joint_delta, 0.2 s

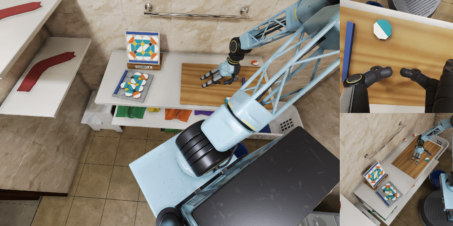R joints 92 44 42 119 -46 37 -78, 357 -461 68, 1 5 -100, 51 86 5, 17, tips 0 -21 158, 30 124 158, 0 19 160, -30 125 157. Torso joints 541. Camera -5 167 854, 40 -26 -88, -55 -84 0

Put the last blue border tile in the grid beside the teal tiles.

R532515475458517507494499t500500500i500501499m500500500r500500500
